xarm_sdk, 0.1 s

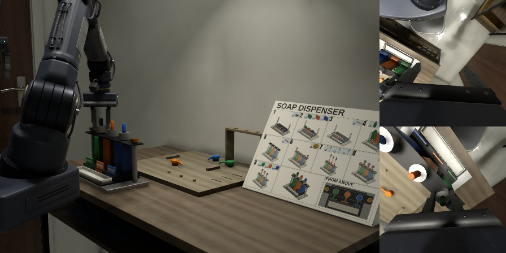R 496 -59 943, 0 0 -100, -41 91 1, 35. L 311 231 1123, 0 0 -100, 0 100 0, 110. Base. Camera -790 -903 1192, 92 37 -16, 37 -93 0
right.set_servo_cartesian([496.1, -58.8, 942.5, 179.7, 0.0, -155.8])
right.set_gripper_position(269)
left.set_servo_cartesian([311.1, 231.0, 1123.3, 180.0, -0.1, -180.0])
left.set_gripper_position(850)
base.move(0.0, 0.0, 0.0)

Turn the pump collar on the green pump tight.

right.set_servo_cartesian([496.5, -59.4, 943.1, 179.8, -0.5, -183.8])
right.set_gripper_position(232)
left.set_servo_cartesian([311.3, 231.0, 1123.2, 180.0, 0.0, -180.0])
base.move(-0.1, 0.1, 0.0)
